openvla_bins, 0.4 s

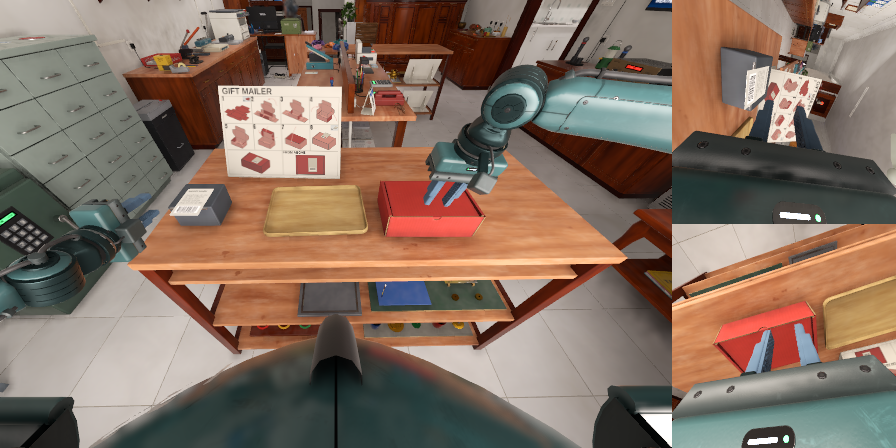R 213 -53 467, -9 53 84, -100 -7 -5, 31. L -412 -39 490, -3 -55 83, 0 -83 -55, 30. Base. Head 0 46. Camera 479, 0 -70 -71

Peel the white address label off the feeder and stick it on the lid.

128 128 128 128 128 128 71 131 141 152 128 130 130 69 128 128 128 128 128
